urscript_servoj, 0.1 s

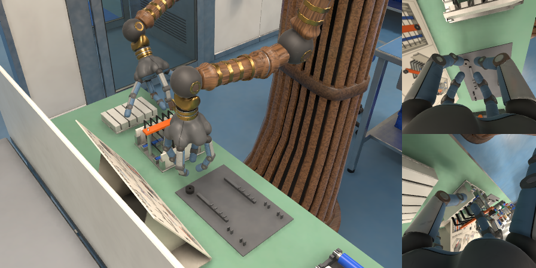R joints 88 41 -121 99 75 -65 -79, 452 -153 89, -9 63 -77, -10 76 64, 19, tips 0 -20 179, 146 0 157, 0 19 179, -146 0 157. L joints 89 -17 -82 102 -17 -100 31, 530 177 96, -1 0 -100, -75 -66 1, 39, tips 0 30 179, 30 0 179, 0 -30 179, -30 0 179. Torso joints 602. Base. Camera 945 1001 928, -38 -69 -62, -87 49 0
servoj([1.5436, 0.7165, -2.1115, 1.7354, 1.3060, -1.1420, -1.3735]) # right
rq_move(230) # right
set_thumb([0.000, -0.020, 0.179]) # right
set_index([0.146, 0.000, 0.157]) # right
set_middle([0.000, 0.019, 0.179]) # right
set_ring([-0.146, 0.000, 0.157]) # right
servoj([1.5620, -0.2967, -1.4335, 1.7862, -0.2939, -1.7432, 0.5405]) # left
rq_move(203) # left
set_thumb([0.000, 0.030, 0.179]) # left
set_index([0.030, 0.000, 0.179]) # left
set_middle([0.000, -0.030, 0.179]) # left
set_ring([-0.030, 0.000, 0.179]) # left
set_torso([0.602])
set_base([0.000, 0.000, 0.0000])

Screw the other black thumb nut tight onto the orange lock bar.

set_index([0.146, 0.000, 0.158]) # right
servoj([1.6221, -0.3529, -1.4022, 1.7375, -0.3467, -1.6641, 0.7381]) # left
rq_move(204) # left
set_thumb([0.000, 0.029, 0.179]) # left
set_ring([-0.030, 0.000, 0.178]) # left
set_base([0.000, 0.000, 0.0001])
